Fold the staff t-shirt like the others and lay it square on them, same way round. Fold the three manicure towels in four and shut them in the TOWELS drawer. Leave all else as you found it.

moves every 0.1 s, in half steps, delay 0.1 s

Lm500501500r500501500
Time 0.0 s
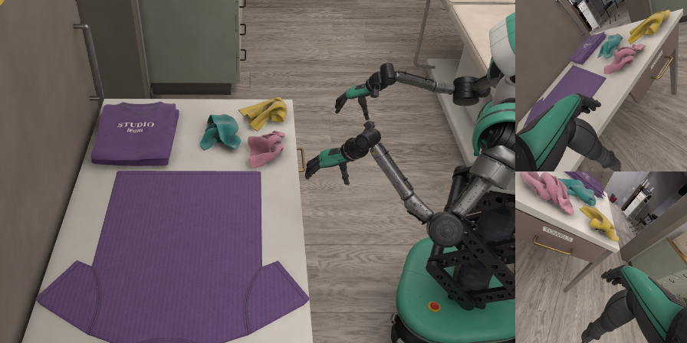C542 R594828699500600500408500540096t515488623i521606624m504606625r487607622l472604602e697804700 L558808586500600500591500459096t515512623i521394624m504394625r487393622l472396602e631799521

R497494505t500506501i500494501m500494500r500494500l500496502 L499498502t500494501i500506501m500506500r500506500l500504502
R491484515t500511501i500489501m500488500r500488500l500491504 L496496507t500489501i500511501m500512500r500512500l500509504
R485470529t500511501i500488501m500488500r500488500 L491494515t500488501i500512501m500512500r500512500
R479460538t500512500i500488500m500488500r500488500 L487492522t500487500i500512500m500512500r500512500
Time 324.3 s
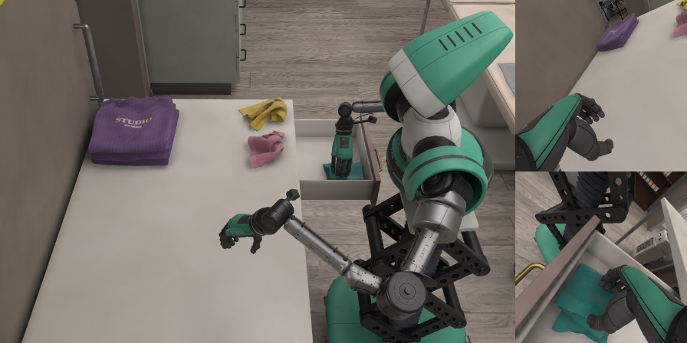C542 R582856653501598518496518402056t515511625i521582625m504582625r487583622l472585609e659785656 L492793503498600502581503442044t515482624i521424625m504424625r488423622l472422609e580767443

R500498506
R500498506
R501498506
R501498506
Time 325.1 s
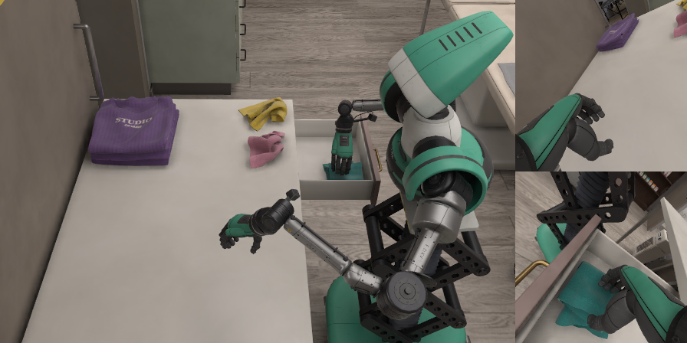C542 R582855656501598518496518402056t515511625i521582625m504582625r487583622l472585609e659785656 L492793503498600502581503442044t515482624i521424625m504424625r488423622l472422609e580767443

R499466504492502502500
R498448509490506501500
R493436514488510501500
R488432518490514501500
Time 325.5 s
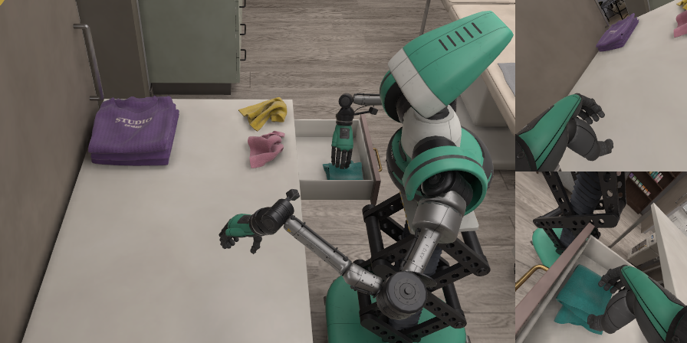C542 R582847657501599512493512401056t515511625i521582625m504582625r487583622l472585609e659784657 L492793503498600502581503442044t515482624i521424625m504424625r488423622l472422609e580767443

R482432519492520500500
R475434523494522501500
R469436524496520501500
R462438528496520501500
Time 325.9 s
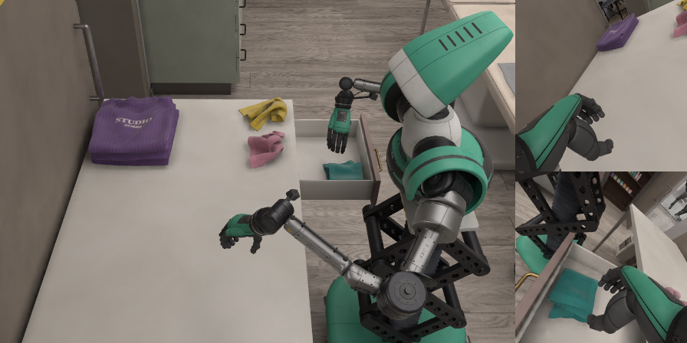C542 R578833661501600507479507402056t515511625i521582625m504582625r487583622l472585609e659783658 L492793503498600502581503442044t515482624i521424625m504424625r488423622l472422609e580767443

R458442531496520501500
R464454528496516501500
R472468520496512501500
R484484510
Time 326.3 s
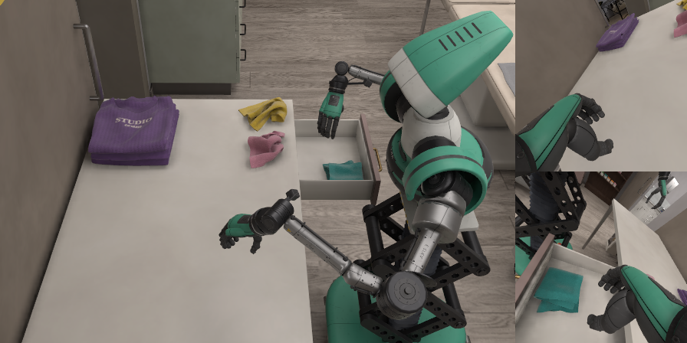C542 R570822666501600503467504406056t515511625i521582625m504582625r487583622l472585609e653784662 L492793503498600502581503442044t515482624i521424625m504424625r488423622l472422609e580767443

hold
hold
hold
R509506494502498500500
R518512489504496499500
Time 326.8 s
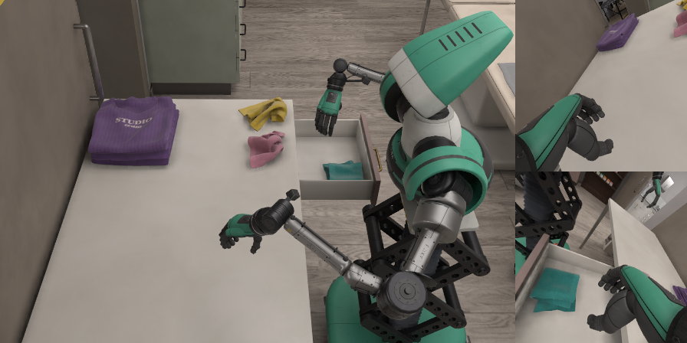C542 R569820667501600503465503406056t515511625i521582625m504582625r487583622l472585609e651784663 L492793503498600502581503442044t515482624i521424625m504424625r488423622l472422609e580767443

R529518482506492499500
R533522477506490499500
R535528475508488498500
R533530477508488498500
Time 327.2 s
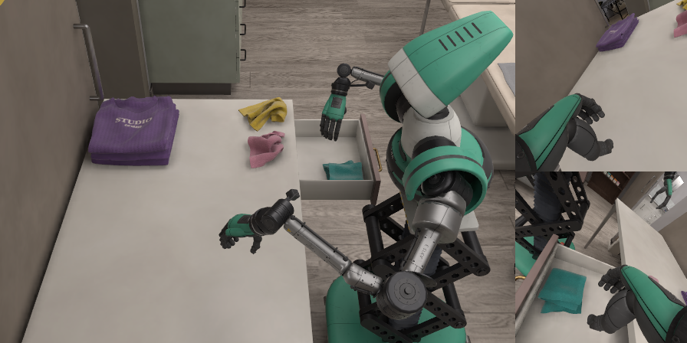C542 R574824664501600507470507405056t515511625i521582625m504582625r487583622l472585609e656784660 L492793503498600502581503442044t515482624i521424625m504424625r488423622l472422609e580767443

R532530479508490498500
R530532480507490496500
R527534483507488496500
R523534486508488498500
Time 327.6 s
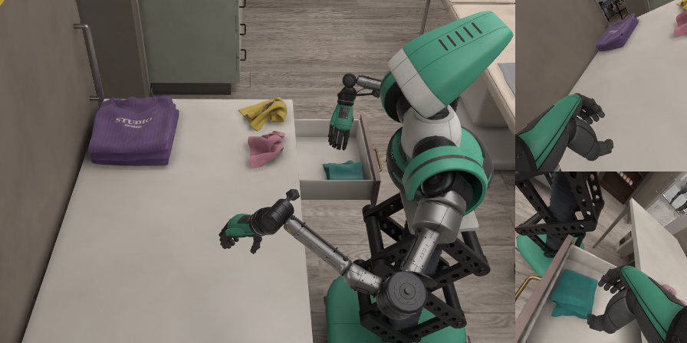C542 R581831659502599513478513403056t515511625i521582625m504582625r487583622l472585609e661783656 L492793503498600502581503442044t515482624i521424625m504424625r488423622l472422609e580767443

R519534487506488499500
R514534490506490499500
R511536493508490498500
R509538494506492499500
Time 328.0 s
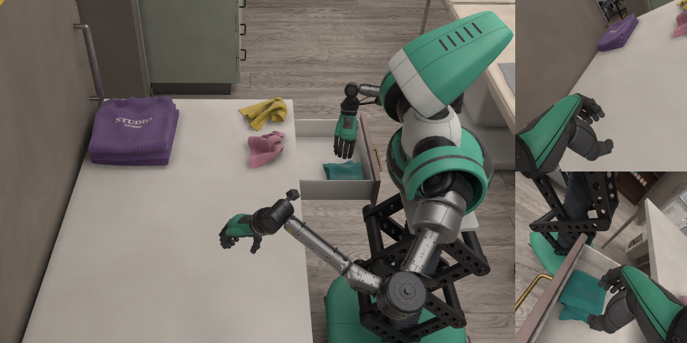C542 R585839657502598518487518403056t515511625i521582625m504582625r487583622l472585609e664781654 L492793503498600502581503442044t515482624i521424625m504424625r488423622l472422609e580767443

R507544496504494499500
R504550499
R502552500
R501550498
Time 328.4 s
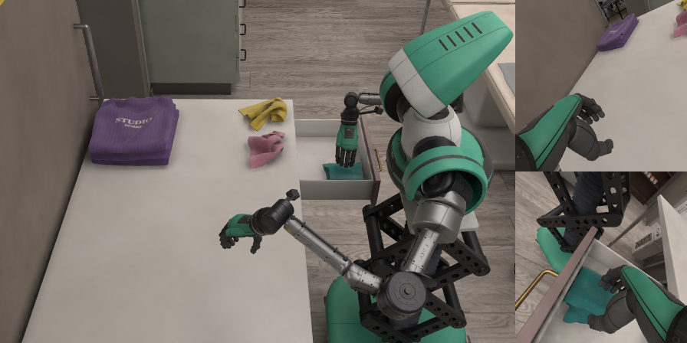C542 R586848656502598521491521403056t515511625i521582625m504582625r487583622l472585609e664782654 L492793503498600502581503442044t515482624i521424625m504424625r488423622l472422609e580767443

R502542500
R503532503
R502518516
R502506531
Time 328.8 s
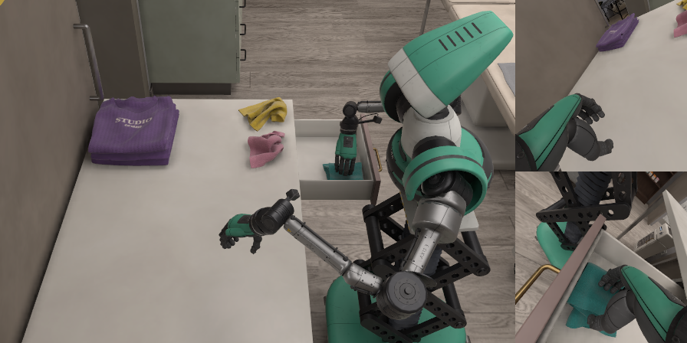C542 R586858657502598521491521403056t515511625i521582625m504582625r487583622l472585609e662784653 L492793503498600502581503442044t515482624i521424625m504424625r488423622l472422609e580767443

R500500533
R501500527
hold
R501500504
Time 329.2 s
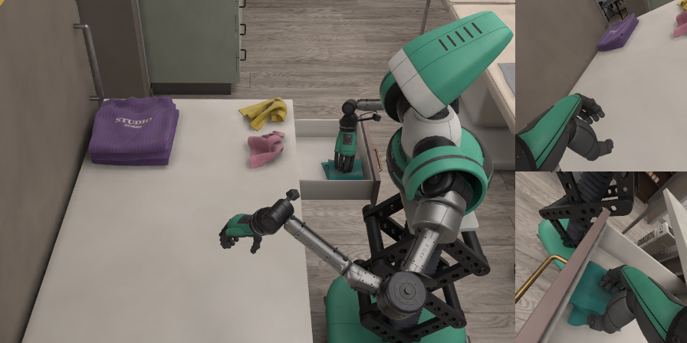C542 R586858663502598521491521403056t515511625i521582625m504583625r487583622l472585609e661784655 L492793503498600502581503442044t515482624i521424625m504424625r488423622l472422609e580767443

hold
hold
R500484502
R500466502
R500446502498502500500
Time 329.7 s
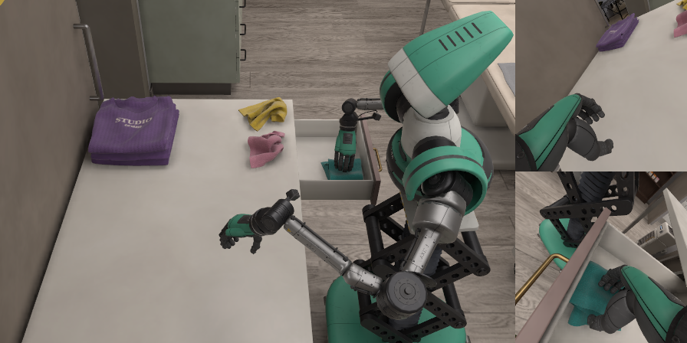C542 R587857663502598521491521403056t515511625i521582625m504582625r487583622l472585609e661784655 L492793503498600502581503442044t515482624i521424625m504424625r488423622l472422609e580767443

R499434502496504501500
R493428504492510502500
R487430507490516501500
R478432510488518501500
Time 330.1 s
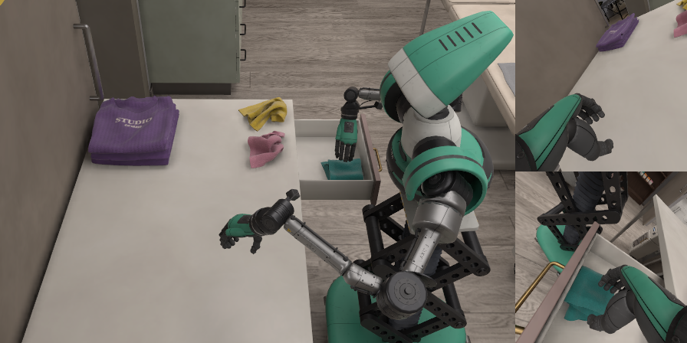C542 R586844664502598518487518403056t515511625i521582625m504582625r487583622l472585609e663781655 L492793503498600502581503442044t515482624i521424625m504424625r488423622l472422609e580767443

R470432512486520503500
R462432514486520503500
R458436515488520503500
R462450512490516502500
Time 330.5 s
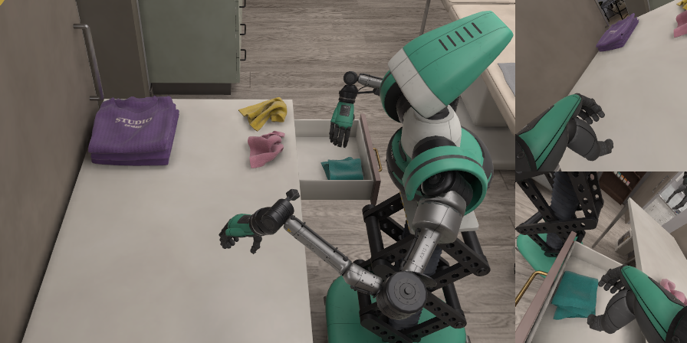C542 R580830665502600509473509404056t515511625i521582625m504582625r487583622l472585609e660782657 L492793503498600502581503442044t515482624i521424625m504424625r488423622l472422609e580767443

R471466509492512502500
R485482506
R494492501
hold
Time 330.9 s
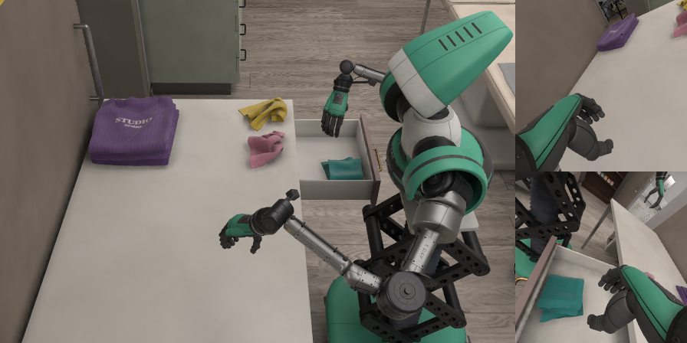C542 R574822667501600503465503406056t515511625i521582625m504582625r487583622l472585609e656783660 L492793503498600502581503442044t515482624i521424625m504424625r488423622l472422609e580767443

hold
B500500499
B503501490
B509501473
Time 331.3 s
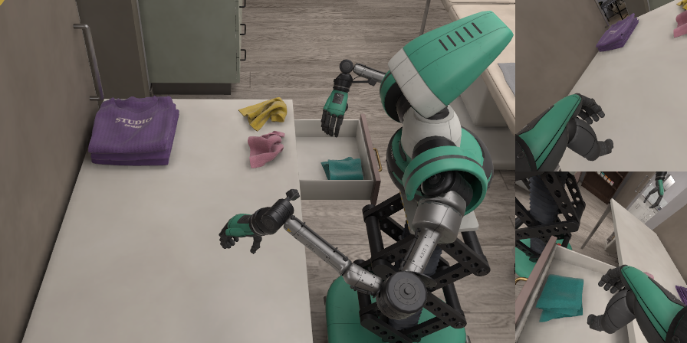C542 R574821667501600503465503406056t515511625i521582625m504582625r487583622l472585609e656783660 L492793503498600502581503442044t515482624i521424625m504424625r488423622l472422609e580767443

B515502455
R496502501 L494502501500500500500 B518503444
L496502501 B519503441
B517502445
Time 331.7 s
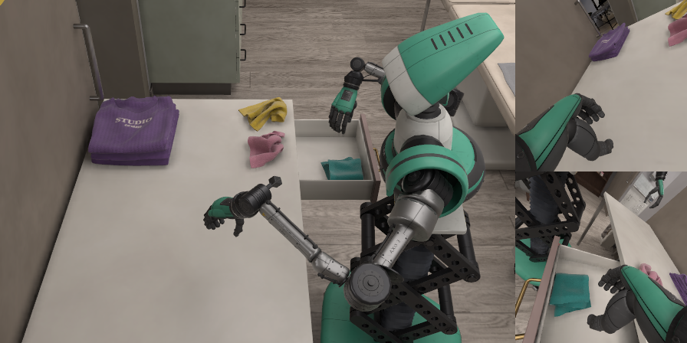C542 R583822673502600503452504412056t515511625i521582625m504582625r487583622l472585609e662783656 L479793522498600502573503431044t515482624i521424625m504424625r488423622l472422609e562767448

B513502456
B508501473
hold
hold
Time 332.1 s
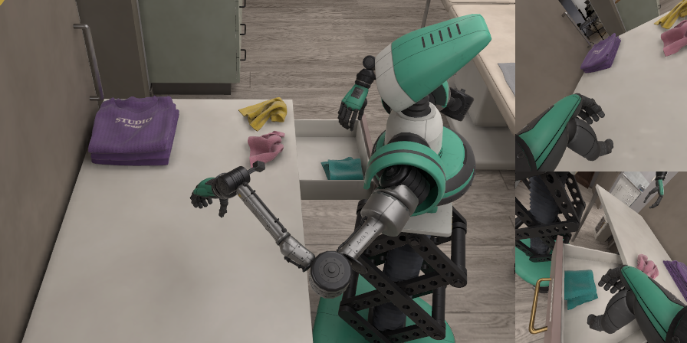C542 R591822676502600503443503418056t515511625i521582625m504582625r487583622l472585609e669783649 L471793538498600502564503424044t515482624i521424625m504424625r488423622l472422609e542767457

hold
hold
hold
hold
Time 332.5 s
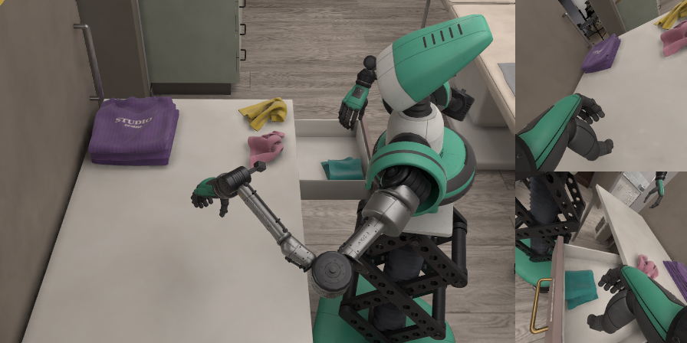C542 R592821676502600503443503418056t515511625i521582625m504582625r487583622l472585609e669783649 L472793537498600502565503424044t515482624i521424625m504424625r488423622l472422609e542767457

R487494499498504500500t500505500i500495500m500495500r500495500l500494500 L506500515500504500500
R475486498497506503500t500510500i500489500m500489500r500489500 L515500533500508500500
R459478500495510505500t500505500i500497500m500499500r500494500l500495500 L523504556500514500500
R447472501495514505500t501518497i500491499m500496499r500494500l500495500 L526506570500518500500
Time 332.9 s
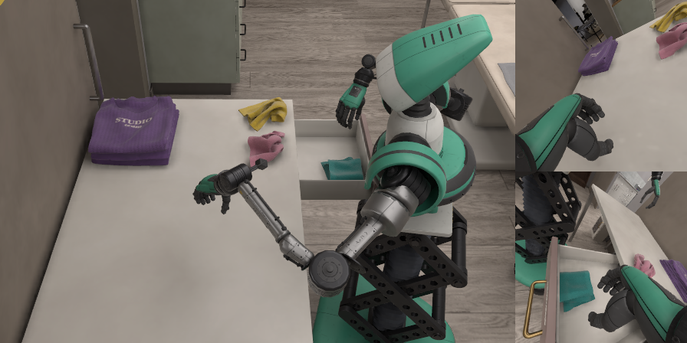C542 R588820676501600501441502420043t515517625i521575625m504575625r487576622l472579609e668783651 L474793542498600503562503421044t515482624i521424625m504424625r488423622l472422609e541768458

R442472498495514505500t500502500i500497500m500497500 L526508576500518500500
R442472498493514506500t500506499i500495500m500496500l500497500 L526508576500518500500
R442474498494516508500t501518495i500489498m500492499 L528508575500520500500
R441476496494516508500t500501500i500499500m500499500 L526508576500520500500
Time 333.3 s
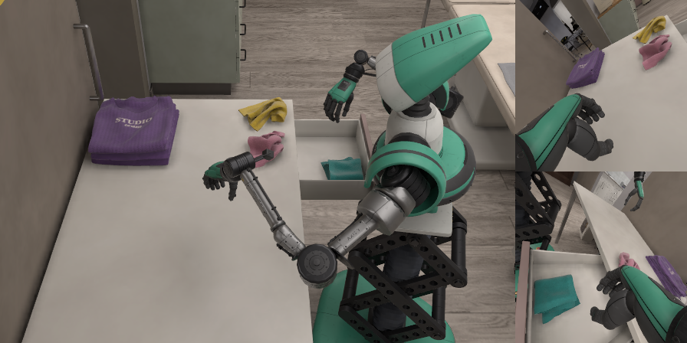C542 R576814675497600497432496427031t515525624i521570625m504573625r487572622l472575609e662785656 L479794558498600503550503413044t515482624i521424625m504424625r488423622l472422609e536772467

R441480496494514508500t499492501i500504500e477498522 L526510578500518500500
R441484496494514508500t499487503i500507501 L526510578502518500500
R441490496495514505500 L524510576502518500500
R441492495495516505500 L523510575500518502500
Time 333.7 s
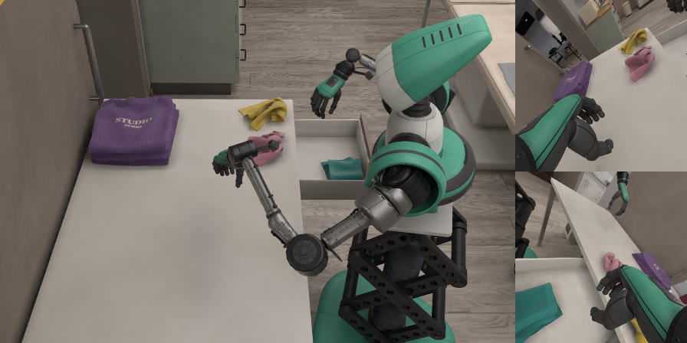C542 R563810674492599493425489435033t515523624i521571625m504572625r487572622l472575609e656785661 L485797574499600503537503407044t515482624i521424625m504424625r488423622l472422609e531775478

R441494495496514507500 L523512575500518502500
R441498495496514507500 L523514575500518500500
R441500495498514507500 L521514575502518500500
R440500493498514507500 L520514577502516500500
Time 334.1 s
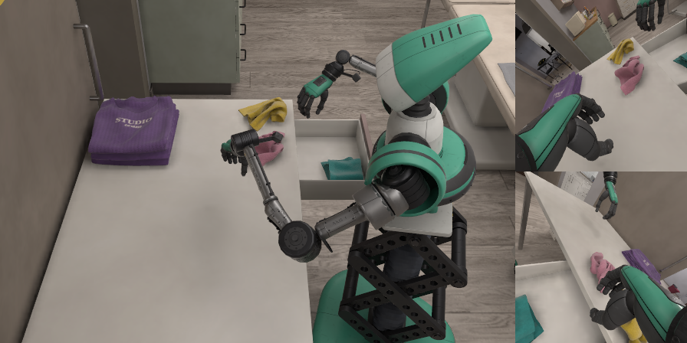C542 R550809673487599491419485444035t515522624i521572625m504572625r487572622l472575609e650785665 L490799591499600503524503403044t515482624i521424625m504424625r488423622l472422609e527777491

R440500493500512506500e474494519 L520516577500516500500
R440500493499512504500 L519518576500516502500
R440500493497512505500 L517520576502516501500
R438500491498514507500 L516520577502516500500e498490566
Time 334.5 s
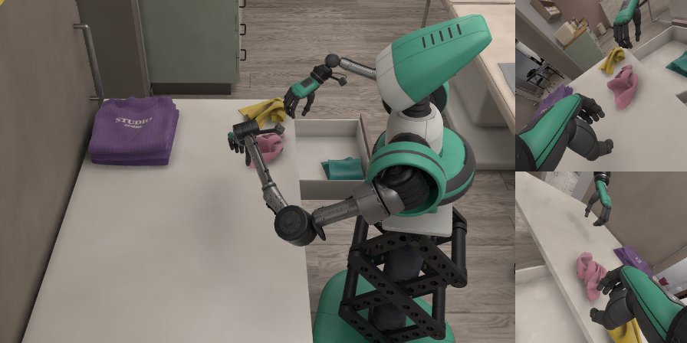C542 R537809672484598491414481452035t515522624i521572625m504572625r487572622l472575609e644784669 L494803607500600503512503401044t515482624i521424625m504424625r488423622l472422609e526778505

R437500489498514507500 L516520577500518500500
R440500491498514507500 L516522577500516500500
R440502491498512507500 L516524577502516500500
R439502489500512506500 L513522573502516501500
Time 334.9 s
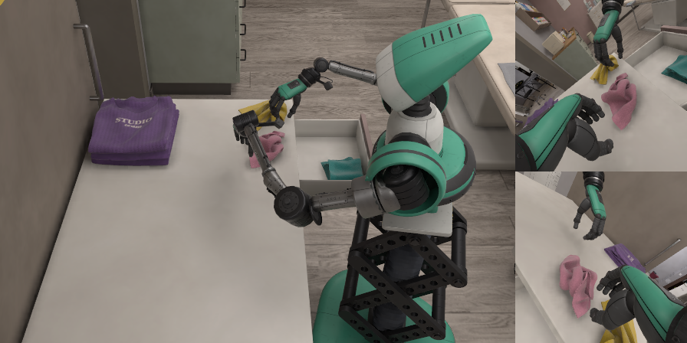C542 R524809670479597491411477461035t515522624i521572625m504572625r487572622l472575609e636783672 L497808624501600503500503400044t515482624i521424625m504424625r488423622l472422609e526775520

R450502490499510504500 L509518560500514502500e509478560
R465502492499508504500 L507512544500508502500e502474541
R483500496 L504506522500504502500e501484518
R493498498
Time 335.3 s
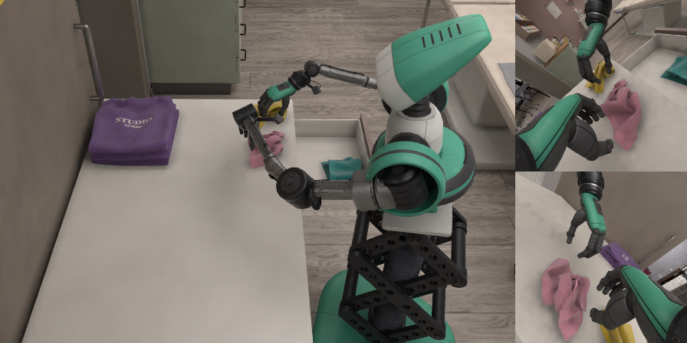C542 R514810669476597491409474468035t515522624i521572625m504572625r487572622l472575609e629785673 L499812635500600503491503400044t515482624i521424625m504424625r488423622l472422609e528771533

L500498500502500500500
hold
hold
R500506498500502500500t500502500i500498500m500498500r500498500l500498500 L500508498t500497500i500502500m500503500r500503500l500502500
